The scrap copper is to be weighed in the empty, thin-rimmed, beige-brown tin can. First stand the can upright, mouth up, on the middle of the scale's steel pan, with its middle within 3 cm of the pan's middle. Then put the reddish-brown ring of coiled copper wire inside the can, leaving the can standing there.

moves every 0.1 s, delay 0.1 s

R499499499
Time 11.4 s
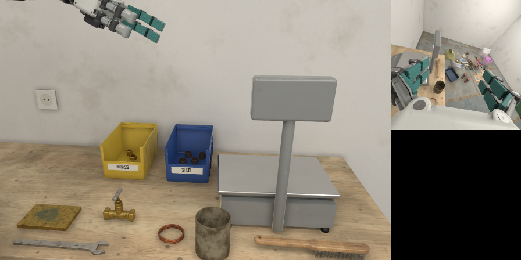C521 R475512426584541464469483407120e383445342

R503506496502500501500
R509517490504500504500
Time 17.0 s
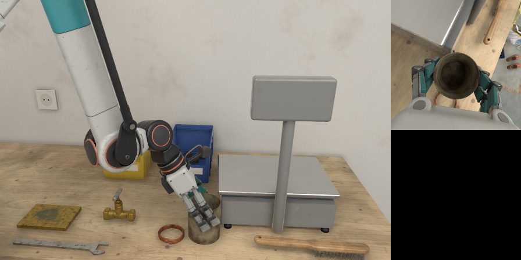C521 R507624426549587507515500401082e439475390

R499498499500500500490
R498498499500500500490
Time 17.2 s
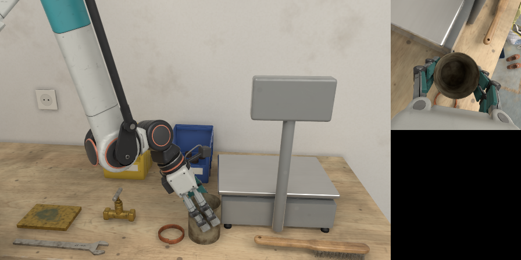C521 R507624426549587507515500401082e439475390

R498499499501500500490
hold
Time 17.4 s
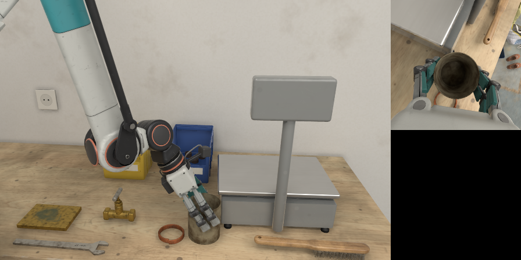C521 R506624426549587508515500401082e439475390

R499498499500500500500
hold
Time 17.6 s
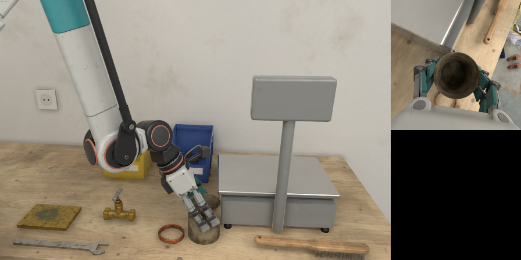C521 R506624426549587508515500401082e439475390

hold
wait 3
R496484496
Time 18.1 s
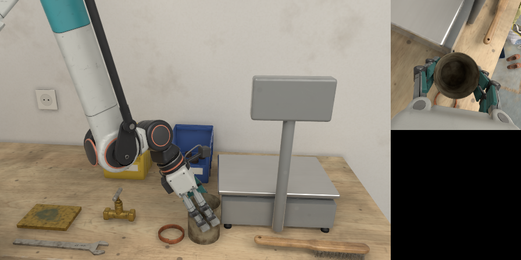C521 R506624426549587508515500401082e438475390

R493467493
R490454490
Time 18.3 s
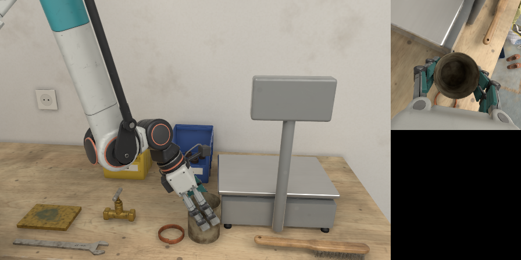C521 R505617425548587507515500401082e434469386

R491448492
R499447501
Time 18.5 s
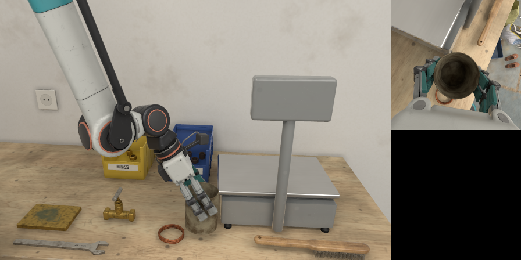C521 R504609423548587507515500401082e425461378

R510451512
R521461525
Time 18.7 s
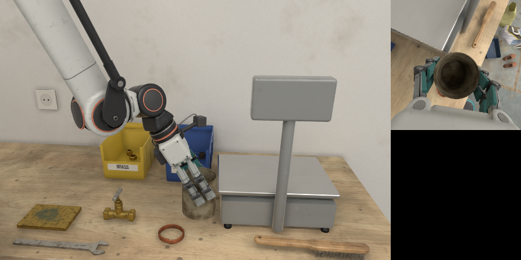C521 R505595425548587507515500401082e418456373

R530471533
R536479538
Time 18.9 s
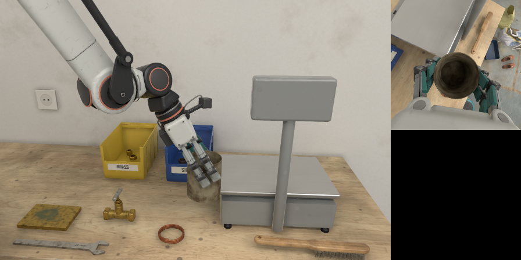C521 R512588433548587507515500401082e418456373

R537485538
R538490538
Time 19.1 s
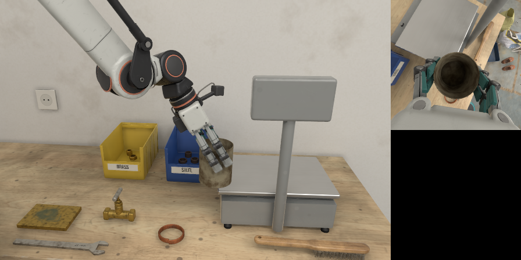C521 R518586439548588507515500401082e421459377

R539494536
R542498534
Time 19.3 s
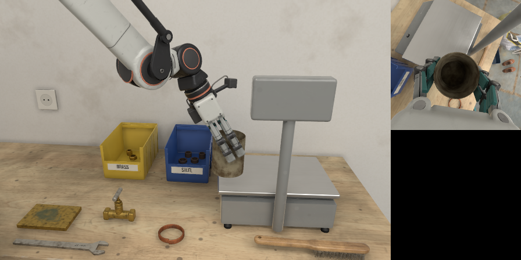C521 R529584449548587507515500401082e426463381

R544502532
R544508530
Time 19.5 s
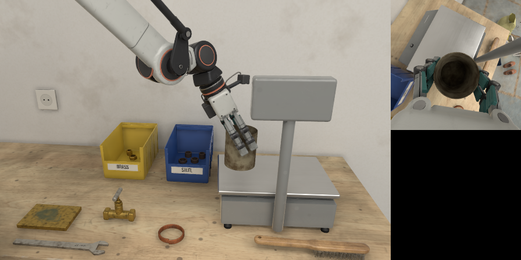C521 R536585455548587507515500401082e432468386

R542513527
R534514520
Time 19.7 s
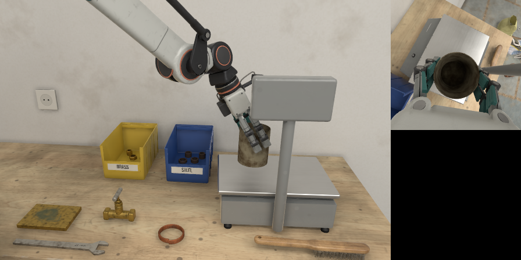C521 R546587462548587507515500401082e439476391

R524512513
R511506506
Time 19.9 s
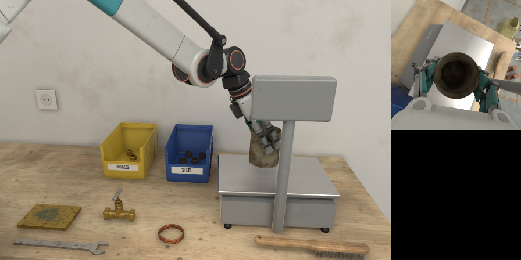C521 R554591466548587507515500401082e443481394

R502501501
hold
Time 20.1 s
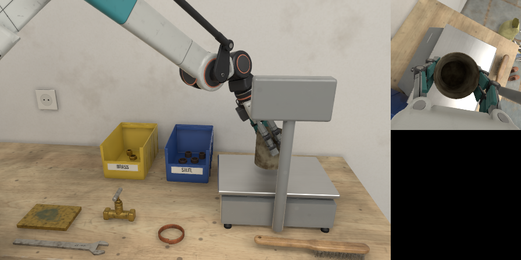C521 R555592467548587507515500401082e443482394

R499498499
R500500500
